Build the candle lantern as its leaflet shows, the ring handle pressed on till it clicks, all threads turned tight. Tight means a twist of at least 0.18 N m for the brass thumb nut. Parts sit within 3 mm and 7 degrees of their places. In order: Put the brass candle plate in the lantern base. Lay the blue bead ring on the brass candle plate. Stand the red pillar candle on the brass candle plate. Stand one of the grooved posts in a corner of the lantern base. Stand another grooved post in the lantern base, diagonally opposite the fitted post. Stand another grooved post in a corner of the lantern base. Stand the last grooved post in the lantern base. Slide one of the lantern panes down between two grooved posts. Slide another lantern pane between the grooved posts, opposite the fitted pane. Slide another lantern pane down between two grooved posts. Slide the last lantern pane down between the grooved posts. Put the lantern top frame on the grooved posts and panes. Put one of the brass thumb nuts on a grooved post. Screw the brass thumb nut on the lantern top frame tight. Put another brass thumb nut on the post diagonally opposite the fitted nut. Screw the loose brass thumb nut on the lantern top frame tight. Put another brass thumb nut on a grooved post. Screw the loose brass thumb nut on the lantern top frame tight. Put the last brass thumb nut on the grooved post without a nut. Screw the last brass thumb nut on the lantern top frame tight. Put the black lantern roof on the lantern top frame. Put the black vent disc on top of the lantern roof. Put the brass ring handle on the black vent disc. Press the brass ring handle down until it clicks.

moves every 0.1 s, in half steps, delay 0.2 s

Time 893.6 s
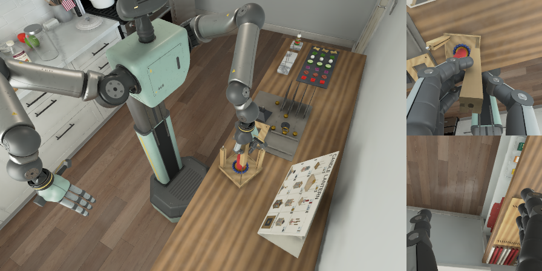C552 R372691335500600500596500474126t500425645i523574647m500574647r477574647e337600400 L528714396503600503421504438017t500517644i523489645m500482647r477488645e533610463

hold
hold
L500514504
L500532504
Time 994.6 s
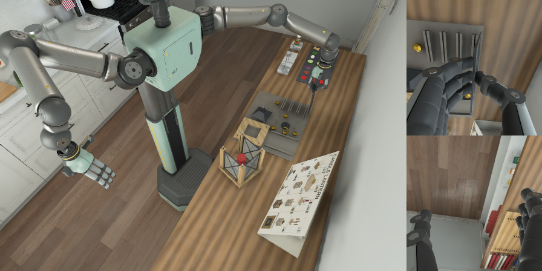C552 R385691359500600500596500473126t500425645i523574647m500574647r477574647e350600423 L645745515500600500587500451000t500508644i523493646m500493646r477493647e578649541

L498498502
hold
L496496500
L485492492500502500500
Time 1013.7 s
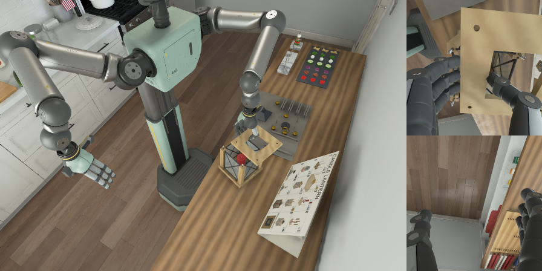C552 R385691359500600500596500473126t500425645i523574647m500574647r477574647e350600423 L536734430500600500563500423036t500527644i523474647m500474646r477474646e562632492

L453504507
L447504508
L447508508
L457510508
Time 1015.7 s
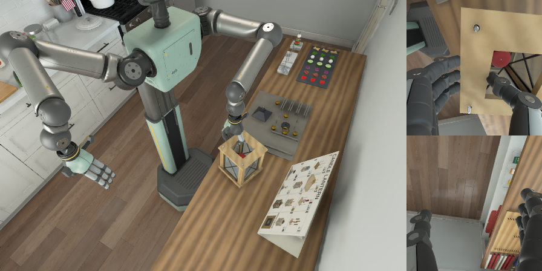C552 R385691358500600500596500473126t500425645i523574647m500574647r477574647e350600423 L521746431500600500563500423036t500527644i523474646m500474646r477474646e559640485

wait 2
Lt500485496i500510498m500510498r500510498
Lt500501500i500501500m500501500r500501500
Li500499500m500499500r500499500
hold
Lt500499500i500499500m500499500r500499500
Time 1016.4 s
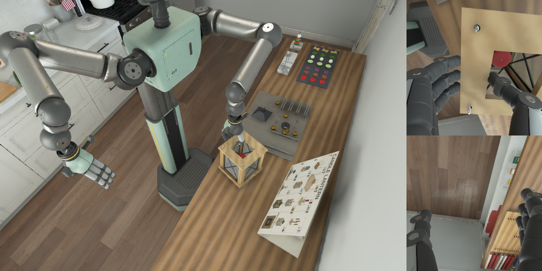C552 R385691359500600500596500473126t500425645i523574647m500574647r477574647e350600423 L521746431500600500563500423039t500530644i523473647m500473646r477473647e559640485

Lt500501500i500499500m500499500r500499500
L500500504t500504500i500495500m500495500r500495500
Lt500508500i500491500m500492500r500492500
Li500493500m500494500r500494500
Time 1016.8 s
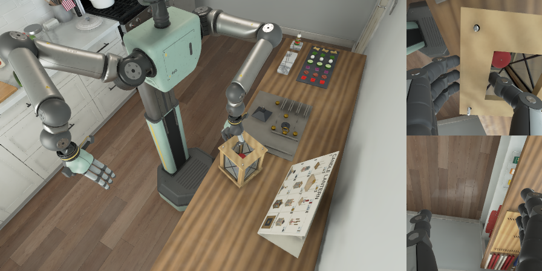C552 R385691358500600500596500473126t500425645i523574647m500574647r477574647e350600423 L521746431500600500563500423041t500530644i523471647m500471646r477471647e559641485

Lt500504500i500497500
hold
hold
L500490502t500497501i500504500m500503500r500504500
L500472502t500495501i500505500m500505500r500505500
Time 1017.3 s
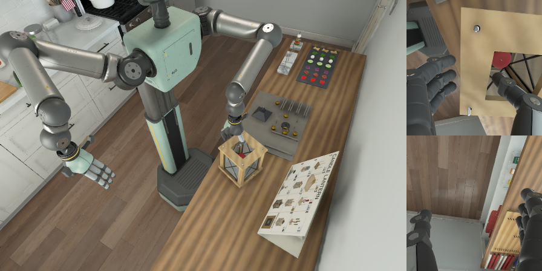C552 R385691358500600500596500473126t500425645i523574647m500574647r477574647e350600423 L521746431500600500563500423053t500536644i523465647m500465646r477465647e559641485

L501452506i500505500r500505500
L505436513500498500500t500495500i500505500m500505500r500505500e504454517
L515436528500490500500t500495500i500505500m500505500r500505500
L533454548500480500500t500496499i500502500m500501500r500502500
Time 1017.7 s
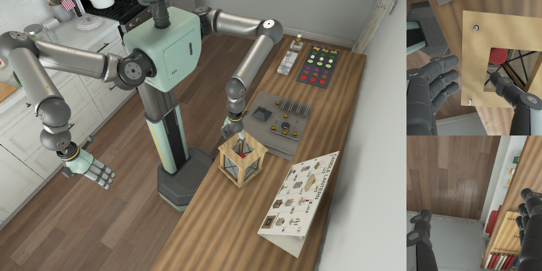C552 R385691358500600500596500473126t500425645i523574647m500574647r477574647e350600423 L521739431500600500564500423045t500532645i523469647m500469646r477469647e559637486

L549484566500472500500t500486497i500507499m500506499r500506499e532468562
L560510577500466500500t500498500i500502500m500502500r500502500e537480570
L562528583500464500500t500491498i500506499m500505499r500505499e540508575
L562536583500464502500t500504501i500499500m500500501r500499500e542526581
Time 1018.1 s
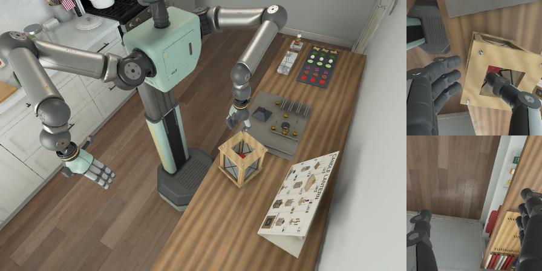C552 R385691358500600500596500473126t500425645i523574647m500574647r477574647e350600423 L529732442501600500575499434033t500525644i523474647m500474646r477474646e564629497

L562538583500464500500t500504501e537526584
L563538585500464500500e533536590
L561538585500464500500m500499500e528540593
L563538585500464500500e520534593
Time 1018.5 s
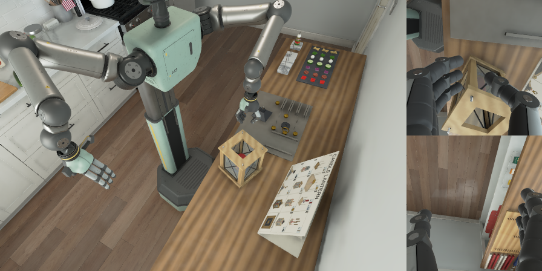C552 R385691358500600500596500473126t500425645i523574647m500574647r477574647e350600422 L543740459500600500590500457033t500525645i523475646m500474647r477475646e573632514

L562538583500464500500e513528590
L562536581500464500500e507524589
L564538583500464500500e501524589
L564538583500464498500
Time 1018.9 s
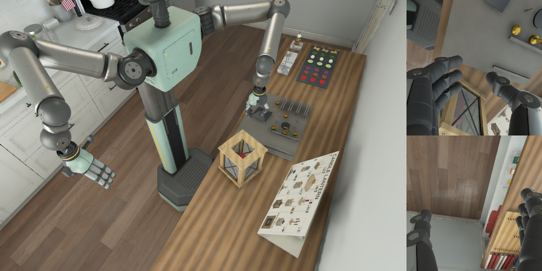C552 R385691359500600500596500473126t500425645i523574647m500574647r477574647e350600422 L556748477500600500599500483035t500527645i523475646m500474647r477474646e578640535

L562538583500464498500
L562536583500464500500
L561538585500464500500
Re500500498 L562538583498464500500e478536578
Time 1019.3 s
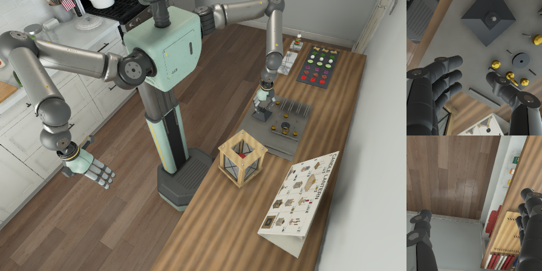C552 R385691359500600500596500473126t500425645i523574647m500574647r477574647e350600422 L570757494500600500599500510036t500527645i523475646m500474647r477474646e577645554

L562538583500464500500e477534570
L561536585500464500500
L560536581500464498500
L560536581500464498500
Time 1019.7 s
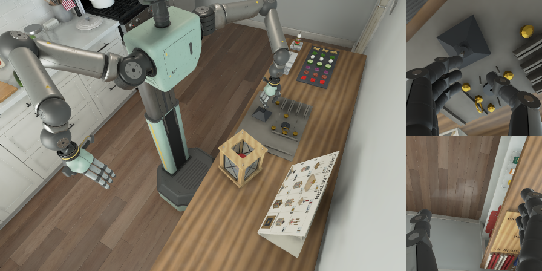C552 R385691359500600500596500473126t500425645i523574647m500574647r477574647e350600422 L585766514500600500592500540036t500527645i523475646m500474647r477474646e571653574

L556534574500466500500
L551530568500470500500
L541524553498476498500
L526516537500484498500
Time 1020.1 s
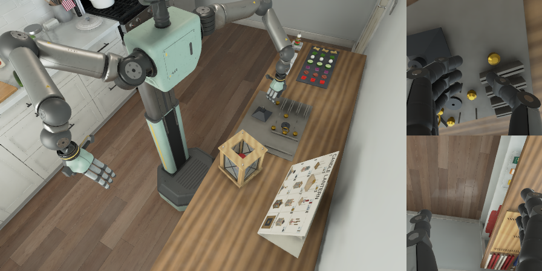C552 R385690359500600500596500473126t500425645i523574647m500574647r477574647e350600422 L597774531499600500579500562036t500527645i523475646m500474647r477474646e568656580

L512508521500492500500
L505502509500496500500
hold
hold
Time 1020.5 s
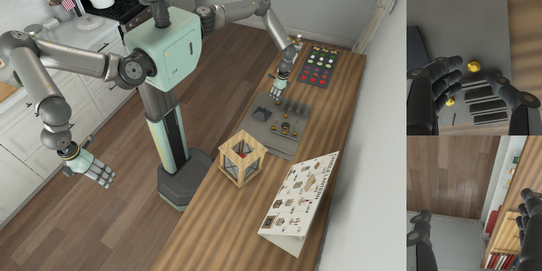C552 R385690359500600500596500473126t500425645i523574647m500574647r477574647e350600422 L601776536500600500574500568036t500527645i523475646m500474647r477474646e567656581

hold
hold
hold
L498498500
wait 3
L498514500e505502488
L498530500e510506479
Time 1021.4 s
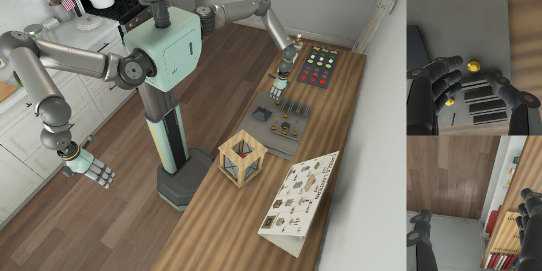C552 R385691359500600500596500473126t500425645i523574647m500574647r477574647e350600422 L601776536500600500573500568036t500527645i523475646m500474647r477474646e567657581

L500544500
L500548500
L498540500e503526486
L498528502498500498500e501522494
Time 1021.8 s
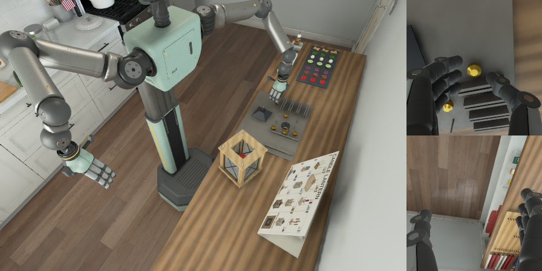C552 R385691359500600500596500473126t500425645i523574647m500574647r477574647e350600422 L601784535500600500573500568036t500527645i523475646m500474647r477474646e569659576

L498514504e498512500
hold
hold
L500498500t500498500i500501500m500502500r500501500
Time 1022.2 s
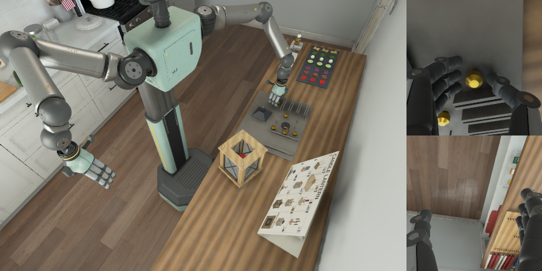C552 R385690359500600500596500473126t500425645i523574647m500574647r477574647e350600422 L601789535500600500573500568036t500527645i523475646m500474647r477474646e569662576

Lt500495500i500504500m500505500r500504500
Lm500505500
Lt500495500i500504500m500505500r500504500
Lt500495500i500504500m500505500r500504500
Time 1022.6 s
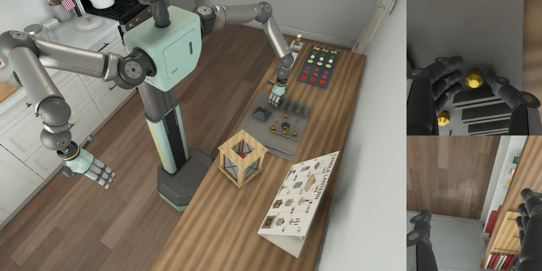C552 R385691359500600500596500473126t500425645i523574647m500574647r477574647e350600422 L602789535500600500573500568033t500526645i523476646m500475647r477475646e569662576

Lt500495500i500504500m500505500r500504500
Lt500495500i500504500m500505500r500504500
Lt500500499i500504501m500501500r500504501
Lt500501500i500504501r500504501
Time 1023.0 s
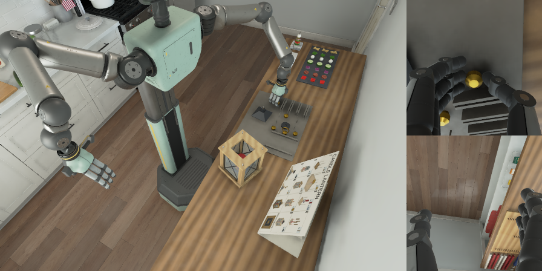C552 R385691359500600500596500473126t500425645i523574647m500574647r477574647e350600422 L602789535500600500573500568021t500520645i523481646m500481647r477481646e569662576

Li500505500r500504500
Li500506500r500506500
Li500506500r500506500
Li500506500r500505500
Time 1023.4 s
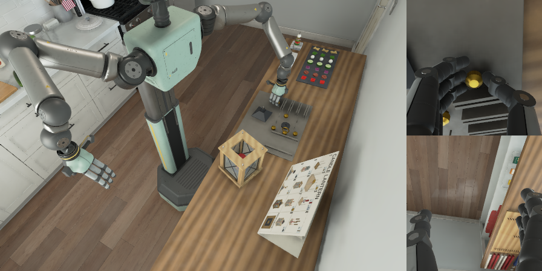C552 R385691359500600500596500473126t500425645i523574647m500574647r477574647e350600422 L602789535500600500573500568022t500521645i523485647m500481647r477484647e569662576

Li500506500r500506500
Li500506500r500506500
Lt500497499i500501499m500502499r500501499
Lt500493498i500501498m500504499r500501498
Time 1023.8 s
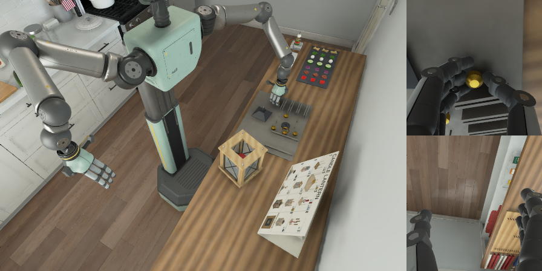C552 R385691359500600500596500473126t500425645i523574647m500574647r477574647e350600422 L602789535500600500573500568022t500521645i523492647m500481647r477490647e569662576

Lt500490497i500502498m500505499r500502498
Lr500504498
Lt500494498
Lm500506498
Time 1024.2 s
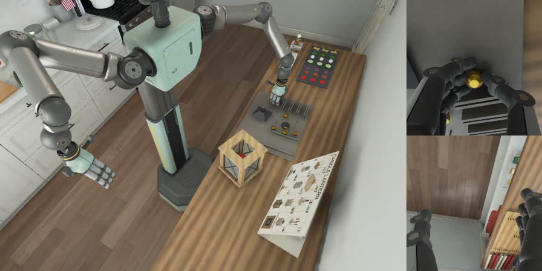C552 R385691359500600500596500473126t500425645i523574647m500574647r477574647e350600422 L602789535500600500573500568020t500519645i523495646m500482647r477490646e569662576

hold
hold
L498480500
L496460498
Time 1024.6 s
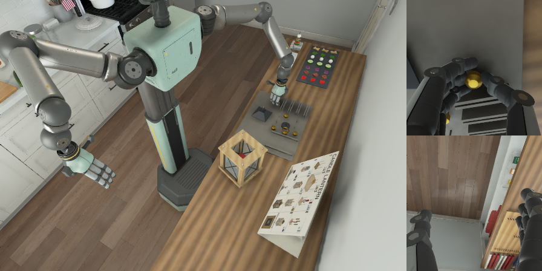C552 R385691359500600500596500473126t500425645i523574647m500574647r477574647e350600422 L602789535500600500573500568019t500519645i523496645m500482647r477490646e569662576

L491440489500494500500
L480430478500488500500
L468430458500482500500
L460438443500474502500t500493498i500501500m500506498
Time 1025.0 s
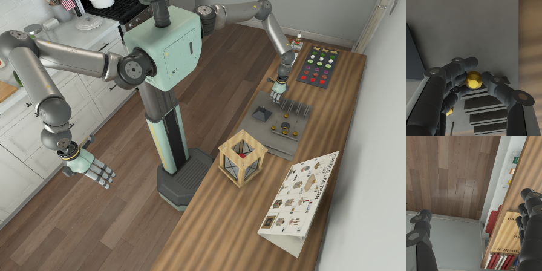C552 R385690359500600500596500473126t500425645i523574647m500574647r477574647e350600422 L600780534501600500571500570019t500519645i523496645m500482647r477491646e567658581

L451446426498468502500t500492497m500507498r500505498
L444454418498464502500
L439460415500462502500t500492497i500501499r500506498e520494460
L441462415500462502500e523492450
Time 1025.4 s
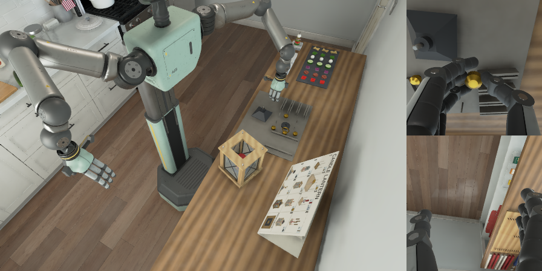C552 R385690359500600500596500473126t500425645i523574647m500574647r477574647e350600422 L593768523500600499559501581018t500518645i523497645m500482647r477491646e568656580

L441460415498462502500e524490440
L439460413498460502500
L439462413498460502500
L439462413498460502500
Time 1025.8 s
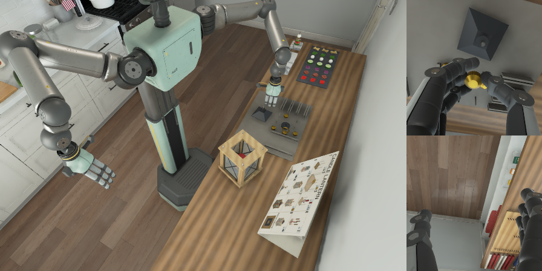C552 R385691359500600500596500473126t500425645i523574647m500574647r477574647e350600422 L579759501500600498530502595018t500518644i523498644m500482647r477491646e574654566

L439460413498460502500
L439460413498462502500e515476411
L439462415498462502500e512464403
Re500500500 L441460415498460504500e503456400
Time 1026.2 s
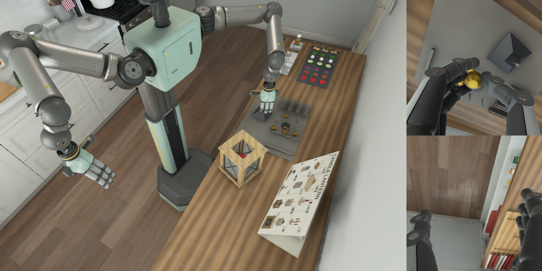C552 R385691359500600500596500473126t500425645i523574647m500574647r477574647e350600422 L567751484500600497505503600018t500518644i523498644m500482647r477491646e577654554

L441460415498460504500e496462401
L441460415498460502500e489462398
L439462415498462504500e482462402
L440462417498462504500
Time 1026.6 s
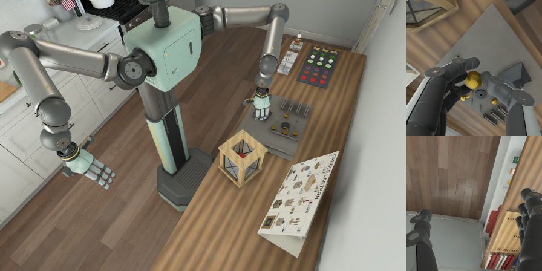C552 R385691358500600500596500473126t500425645i523574647m500574647r477574647e350600422 L555743465499600496476504597018t500518644i523498644m500482647r477491646e578645533

L446464424498464504500m500508497e473478415
L454468437500470502500e472468427
L467476454498478502500e475470447
L479484472498484502500e483488466
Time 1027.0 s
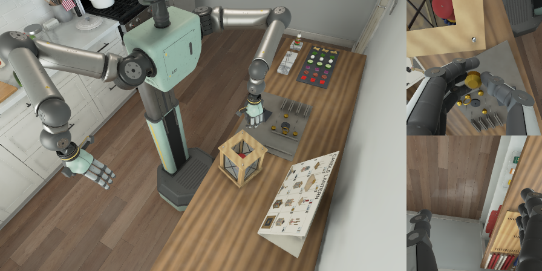C552 R385691358500600500596500473126t500425645i523574647m500574647r477574647e350600422 L542736447499600495450504587018t500518644i523498644m500482647r477491646e573639513

L491492489
L498498500
hold
L500498504
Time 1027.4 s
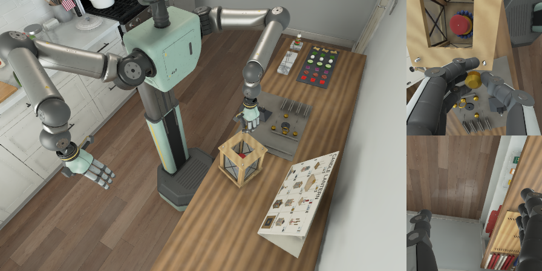C552 R385691358500600500596500473126t500425645i523574647m500574647r477574647e350599423 L537732439498600494440504580018t500518644i523498644m500483646r477491646e570635505

hold
hold
L500498504
hold
